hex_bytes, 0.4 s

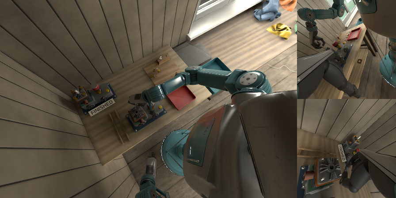R -89 787 257, -1 100 1, -97 -1 22, 3, tips 18 33 107, 19 58 108, 6 44 65. L -4 819 -69, 0 100 0, -5 0 -100, 64, tips 15 7 124, 15 -100 125, 7 -44 75. Base. Camera 993, -3 94 35, 100 3 0

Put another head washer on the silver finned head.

806801837800800800FF980080080080080080080080080080080080080080080053A800800800800800800800800800800800800
